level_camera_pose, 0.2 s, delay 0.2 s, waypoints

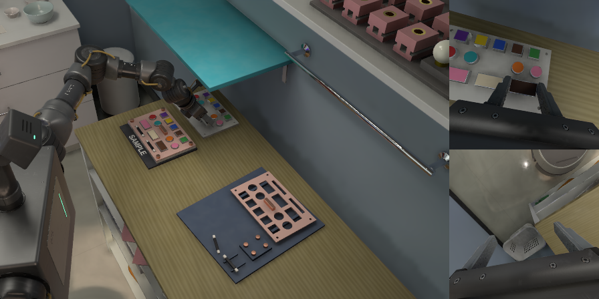R -55 1032 348, 0 100 0, -14 0 99, 110. L -65 1241 1463, 50 81 30, 52 0 -85, 51. Base. Camera 1289, 0 69 72, 100 0 0
R486758337500600500486500599110 L484810616550581530552500415051 B500500500

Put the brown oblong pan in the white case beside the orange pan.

L484811616549582530551500414045 B501500500
